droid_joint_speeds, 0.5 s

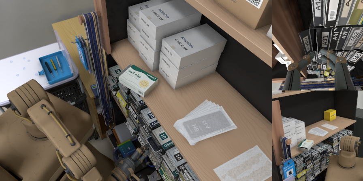R joints 104 105 69 53 108 -28, 217 -303 197, 98 -21 -2, -2 1 -100, 14, tips 0 -15 122, 10 13 123, -10 14 123. Torso joints 378. Camera -132 -469 1029, 54 32 -78, 51 -86 0

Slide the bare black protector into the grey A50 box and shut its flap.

[-0.05, -0.37, 0.60, 0.25, -0.25, -0.12, 0.58, 0.000, -0.030, 0.000, 0.000, 0.032, 0.000, 0.000, 0.029, 0.000, 0.000]
